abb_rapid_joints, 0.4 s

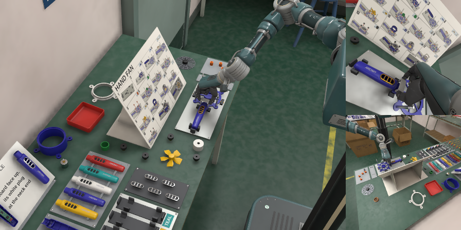R joints 79 48 -114 111 27 -58 94, 521 -140 807, 0 1 -100, 100 -6 0, 18, tips 15 23 124, 15 69 125, 6 44 68, -10 40 60, -21 40 55. Torso joints 709. Base. Camera 292 1066 1963, 20 -67 -72, -94 -34 5
MoveAbsJ [78.5,48.0,-113.6,110.6,27.4,-58.5,93.7], vmax, fine, tool0;
g_MoveTo 18.2;
Set_thumb [14.9,23.1,124.0];
Set_index [14.7,68.6,125.0];
Set_middle [6.4,43.8,68.2];
Set_ring [-9.5,39.9,60.3];
Set_little [-20.7,39.5,54.6];
Set_torso [709.0];
Set_base [0.0,0.0,0.0];

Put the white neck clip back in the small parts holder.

MoveAbsJ [80.2,48.9,-112.9,112.3,29.5,-59.7,92.2], vmax, fine, tool0;
g_MoveTo 3.1;
Set_thumb [16.1,40.1,120.0];
Set_index [17.0,53.0,120.7];
Set_middle [6.5,43.9,64.2];
Set_ring [-9.5,40.0,58.1];
Set_little [-20.9,40.4,52.0];
